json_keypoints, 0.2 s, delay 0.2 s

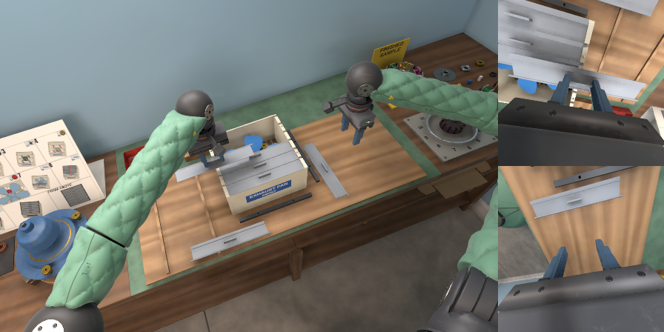R 516 -552 152, 0 0 -100, 88 -47 0, 54. L 770 -211 191, 0 0 -100, 49 87 0, 39. Base. Camera 289 65 879, 45 -38 -81, -75 -65 -11
{"right": {"points": [515.7, -551.9, 272.3, 483.2, -534.9, 152.2, 548.2, -569.7, 152.3]}, "left": {"points": [770.0, -210.1, 311.1, 784.6, -184.9, 191.1, 755.9, -236.2, 191.2]}, "base": [0.0, 0.0, 0.000]}

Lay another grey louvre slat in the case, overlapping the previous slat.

{"right": {"points": [515.5, -552.2, 272.2, 483.1, -535.1, 152.2, 548.1, -569.9, 152.3]}, "left": {"points": [750.7, -313.0, 309.9, 763.6, -292.3, 189.8, 739.2, -335.7, 190.1]}}
